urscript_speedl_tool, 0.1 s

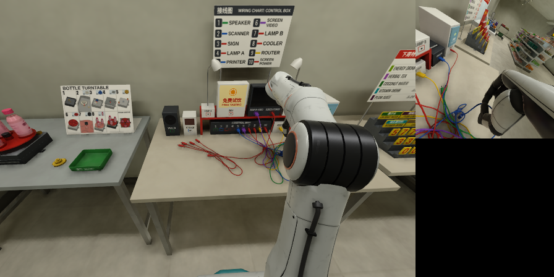R 405 457 614, 1 100 7, 99 -1 -11, 0, tips 25 57 155, 27 73 157, 10 64 89, -14 61 79, -31 60 72. Base. Head -3 37. Camera 622, 0 60 80, 100 0 0

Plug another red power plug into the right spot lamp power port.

speedl(in_tool([0.006, -0.005, -0.028, 0.00, 0.00, 0.00]), a=5)
rq_move(255)
set_thumb([0.000, 0.000, 0.000])
set_index([0.000, 0.000, 0.000])
set_middle([0.000, 0.000, 0.000])
set_ring([0.000, 0.000, 0.000])
set_little([0.000, 0.000, 0.000])
set_base([0.000, 0.000, 0.00])
set_head([0.00, 0.00])
